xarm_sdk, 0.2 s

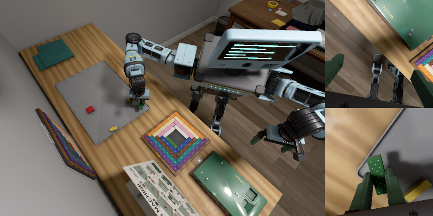R 292 -451 69, 0 0 -100, 27 -96 0, 21. L 479 182 295, 0 0 -100, 0 -100 0, 110. Base. Camera 825 -191 948, -52 -12 -85, -26 96 3
right.set_servo_cartesian([291.6, -450.5, 68.5, -179.8, -0.2, 15.8])
right.set_gripper_position(160)
left.set_servo_cartesian([478.6, 182.3, 294.9, -180.0, 0.0, 0.0])
left.set_gripper_position(850)
base.move(0.0, 0.0, 0.0)

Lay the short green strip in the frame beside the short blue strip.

right.set_servo_cartesian([319.7, -404.7, 68.5, -179.3, -0.2, 7.8])
right.set_gripper_position(99)
left.set_servo_cartesian([478.4, 182.4, 295.0, -180.0, 0.0, 0.0])
base.move(0.1, 0.1, 0.0)
